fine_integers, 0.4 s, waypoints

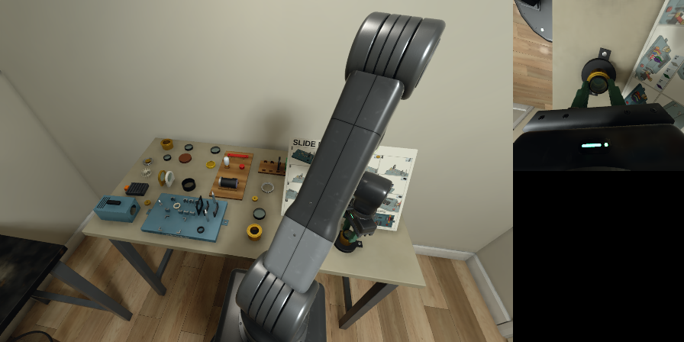R 359 -223 62, 0 0 -100, 94 34 0, 34. Base. Camera -88 13 751, 70 12 -70, 17 -99 0
35917,-22331,6193,-18004,-25720,-27,3409,0,0,0

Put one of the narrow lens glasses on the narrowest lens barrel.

35915,-22300,6139,-17996,-25713,-19,4908,-4,-10,0
